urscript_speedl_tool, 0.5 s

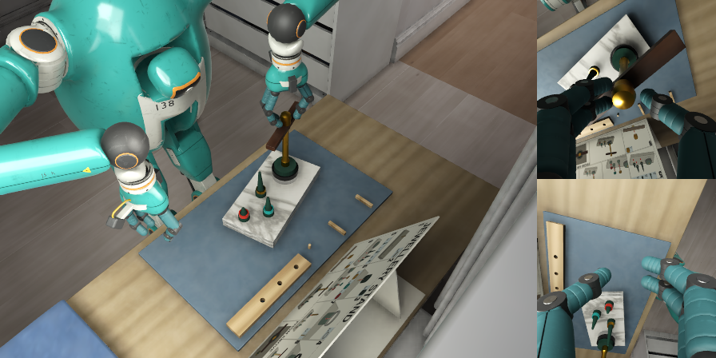R -231 758 501, 0 100 0, -89 0 45, 32, tips 0 -25 145, 12 24 147, -12 24 146. L 26 736 789, 1 100 0, 95 -1 31, 29, tips 0 24 145, 12 -23 147, -12 -23 147. Base. Camera 980, -2 77 64, 100 2 0

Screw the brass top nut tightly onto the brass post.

speedl(in_tool([0.000, 0.000, 0.000, 0.00, 0.00, 0.00]), a=5) # right
rq_move(189) # right
set_thumb([0.000, 0.000, 0.000]) # right
set_index([0.000, 0.000, 0.000]) # right
set_middle([0.000, 0.000, 0.000]) # right
speedl(in_tool([0.000, 0.000, 0.001, 0.01, 0.00, -0.69]), a=5) # left
rq_move(196) # left
set_thumb([0.000, 0.000, 0.000]) # left
set_index([0.000, 0.000, 0.000]) # left
set_middle([0.000, 0.000, 0.000]) # left
set_base([0.000, 0.000, 0.000])
